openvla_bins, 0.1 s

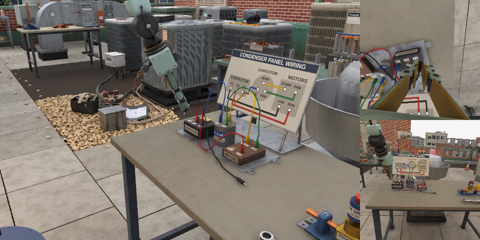R 12 -68 1291, 41 81 42, -21 -37 91, 10. Base. Camera 535, -1 -93 -36

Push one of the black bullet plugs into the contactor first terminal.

131 129 127 130 121 115 0 128 128 128
